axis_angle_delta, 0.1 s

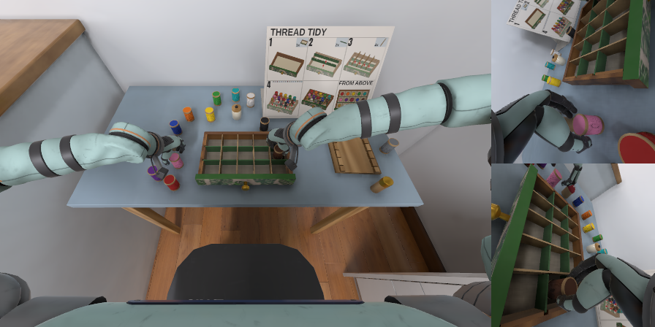R 467 -107 65, 12 -23 -97, 70 71 -8, 28, tips 14 17 105, 18 59 105, 4 58 105. L 447 231 54, 5 25 -97, -87 48 8, 44, tips 13 -11 105, 18 -68 105, 4 -68 105. Base. Head 0 52. Camera 133 1 531, 51 0 -86, 0 -100 0

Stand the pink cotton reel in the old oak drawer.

right position: 0.0 0.0 -0.7; rotation: 0.35 -0.94 0.03 0.1; gripper: 1.3; thumb: 0.0 0.5 -0.1; index: 0.0 -0.3 -0.1; middle: 0.0 -0.2 -0.1
left position: -0.1 0.0 -0.7; rotation: -0.40 -0.89 -0.24 0.1; gripper: 3.5; thumb: 0.0 -0.5 0.0; index: 0.0 0.5 0.0; middle: 0.0 0.5 0.0
base: 0.0 0.0 0.0
